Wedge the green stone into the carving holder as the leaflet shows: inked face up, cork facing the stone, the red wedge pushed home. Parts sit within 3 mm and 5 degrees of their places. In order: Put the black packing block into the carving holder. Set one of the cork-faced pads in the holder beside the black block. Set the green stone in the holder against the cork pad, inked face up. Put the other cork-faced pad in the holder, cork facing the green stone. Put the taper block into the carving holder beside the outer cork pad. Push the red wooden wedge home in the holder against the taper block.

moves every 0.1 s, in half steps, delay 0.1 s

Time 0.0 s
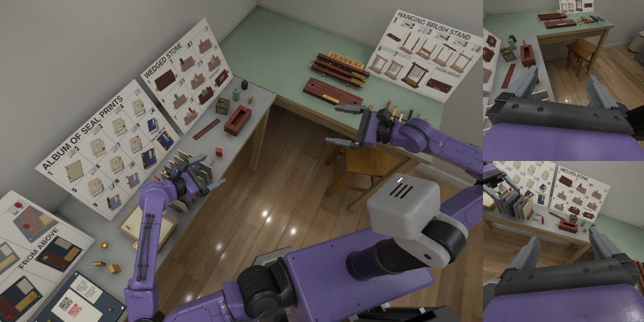C561 R576658372418538543526458587094e697664329 L487691348570537562561515422094e452695234

hold
R500494500 L500494500
R500482500e500482500 L500482500e500482500
R500464500e500464500 L500464500e500464500
R500448500e500450500 L500448500e500450500
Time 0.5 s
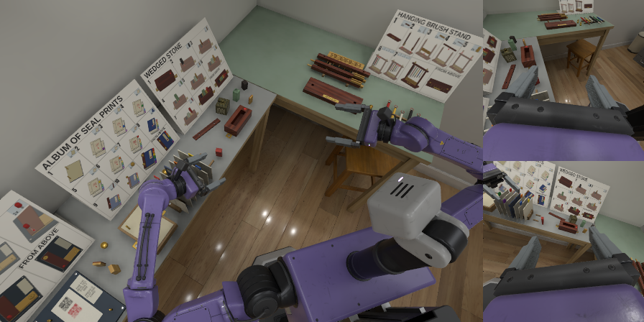C561 R575655373418538543526458587094e697661329 L486688348570537562561515422094e451692234

R501442498e500446500 L501442498e499448502
R500442500e500446500 L500442500e499448502
R500446500e500448500 L500446500e500448500
R500450500e500450500 L500450500e500450500
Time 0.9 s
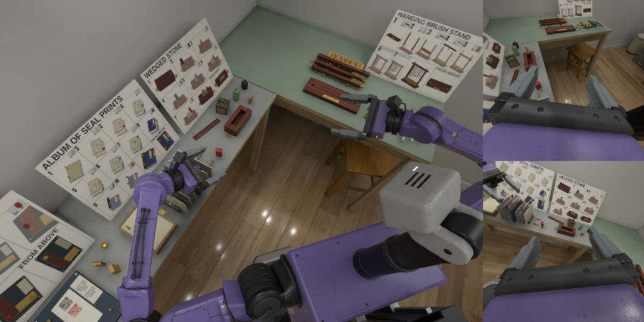C561 R576644373418538543526458587094e697651329 L487677348570537561561515422094e451683234

R500456500e500454500 L500456500e501452498
R500470500e503462500 L500470500e503460497
hold
hold
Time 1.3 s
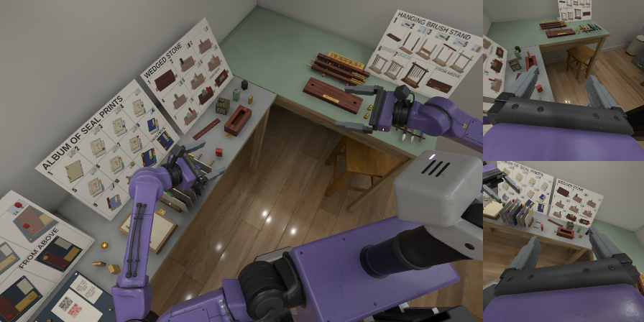C561 R576638372418538543526458587094e698644329 L486671348570537562561515422094e452675234

hold
R500498500
hold
hold
B502500499
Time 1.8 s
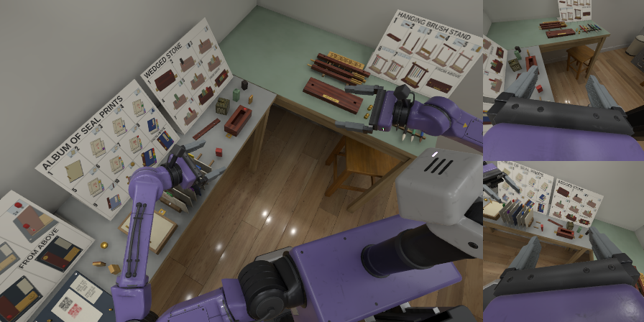C561 R576638372418538543526458587094e698644329 L486671348570537562561515422094e452675234

B509500495
B520500490
B532500484
B542499479
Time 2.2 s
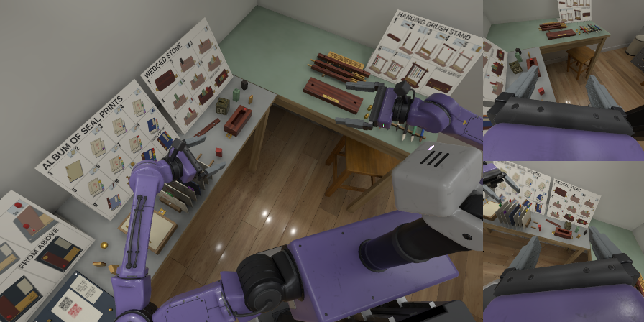C561 R576638379419538545529458586094e697644333 L487671357571537560559515421094e449675245

B550499474
R502502504 L502500504 B557499472
B562498470
B566498467
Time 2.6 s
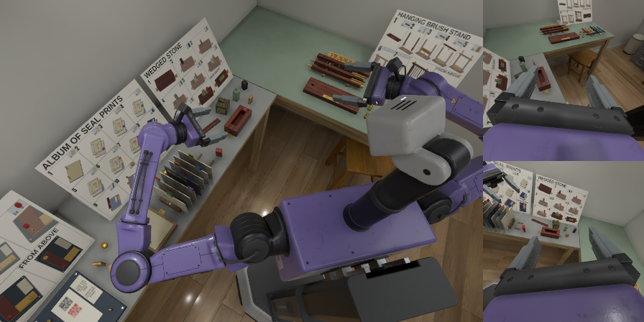C561 R580638403423538552536458583094e697644346 L489671389576537554552515416094e442675279

B567498468
B566498469
R501498498 B563498469
B559498471
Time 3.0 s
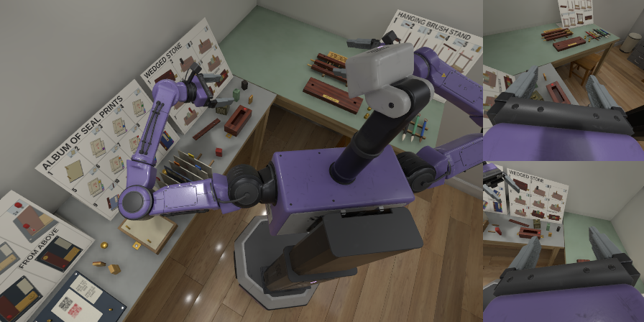C561 R587638431429538559544458580094e698644363 L495671425581537546544515411094e437675321

B552499475
B544499479
R500498496 B534499484
L499498493 B523499488
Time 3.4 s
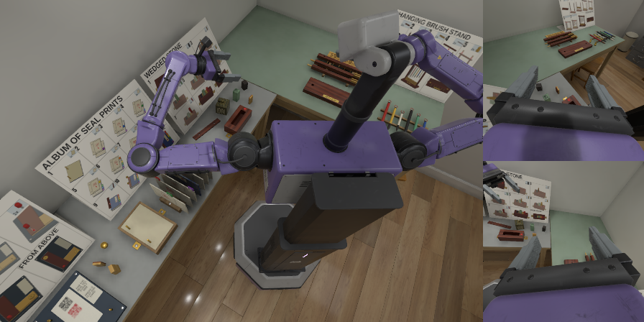C561 R594638450433538564549458577094e699644373 L502671450584537540537514408094e437675349

B512500495
B504500503
B500500512
B499500523
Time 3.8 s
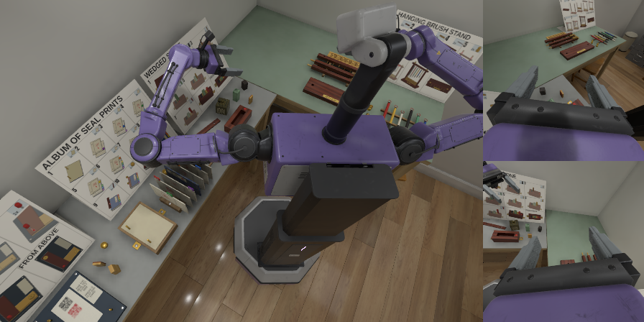C561 R592638452432538563548458577094e699644377 L500671451583537541539515409094e437675351

R497500501 B499500534
L497500501 B500500545
B500500554
R497500501 B500500562
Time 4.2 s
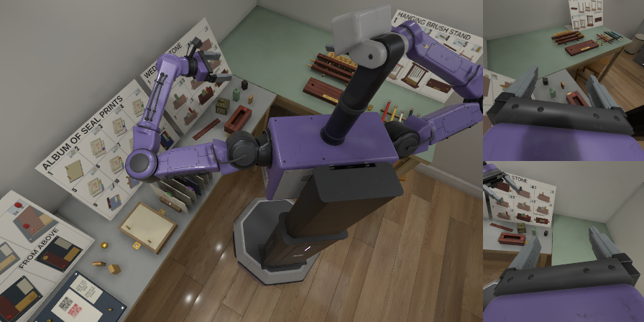C561 R579638454425538554538458582094e693644393 L487671442578537551549515414094e436675334

B500500569
R498500499 L500500497 B500500574
L498500499 B500500577
B500500579
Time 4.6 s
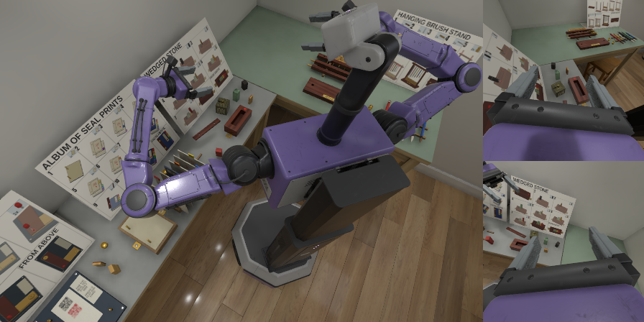C561 R554638453415538537520458589094e679644419 L467671421565537567567515427094e441676305

B500500579
B500500578
B500500574
B500500568
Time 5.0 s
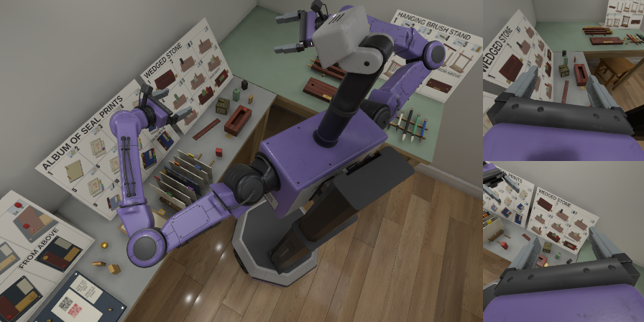C561 R528638446409538516499458591094e658644442 L451671395548537580582515444094e453675276

B500500561
B500500553
B500500544
L501500502 B500500534
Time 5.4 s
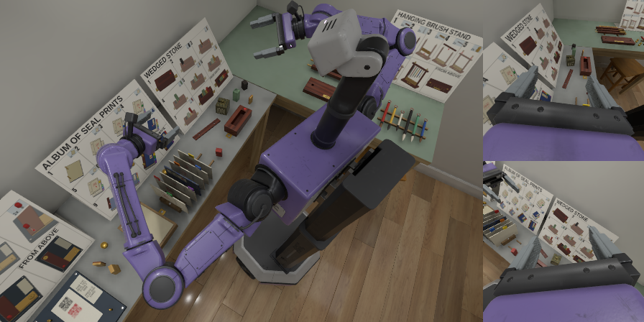C561 R511638437408538501484458589094e640644454 L444671375534537587590515459094e465675257

L502500504 B500500523
R503500501 B500500511
R503500503 L501500504
hold
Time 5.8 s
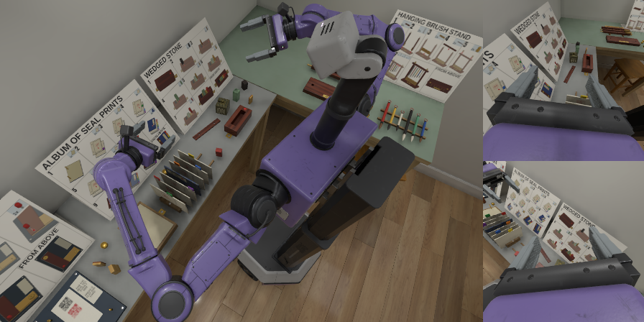C561 R507638435408538497480458589094e635644457 L442671369530537588592515463094e469675253

hold
hold
hold
hold
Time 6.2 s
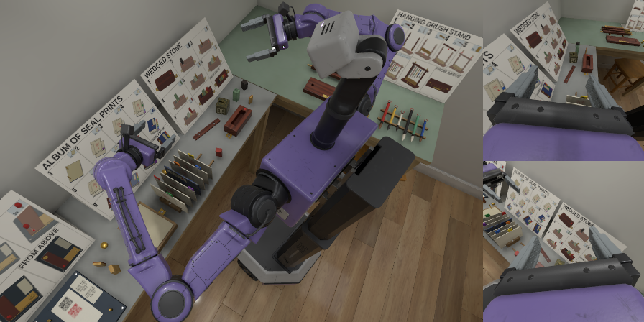C561 R508638435408538497480458589094e635644457 L442671370530537588591515462094e468675253

L501496502502500499500
L499488504506498498500
L497478510512496498500
L496468512519492495500
L492456514526490495500
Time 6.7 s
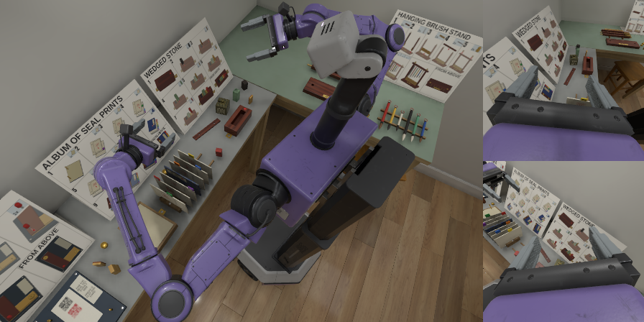C561 R508638435408538497480458589094e635644457 L442669371529532590592515465094e469676253

L486444514531486493500e510506492
L475434513536482493500
L465428509540476492500
L451420501544470492500e514512491
